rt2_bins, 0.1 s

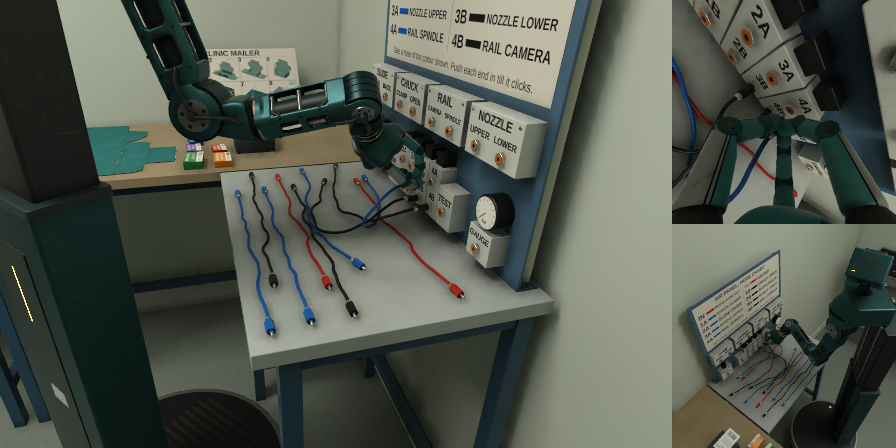R 428 -350 120, 61 -46 -65, -27 -89 38, 0, tips 0 -11 149, 0 0 144, -10 6 151. Base. Camera -360 -697 444, 73 50 -46, 57 -82 2

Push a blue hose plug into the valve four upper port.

0 130 127 128 130 131 120 206 128 128 128 128 128 128 128 128 128 128 128 128
